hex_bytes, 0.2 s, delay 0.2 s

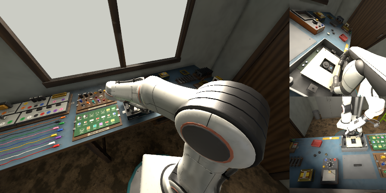R -27 570 417, 0 100 1, 93 -1 36, 27, tips 23 32 156, 24 100 156, 9 62 104, -14 57 93, -30 56 84. Base. Head 4 45. Camera 606, 0 71 70, 100 0 0

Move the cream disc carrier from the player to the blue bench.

800800800800800800EDB7FE8087D78047E17EF8007FE7D88018067DB80780C7E7800800800800800
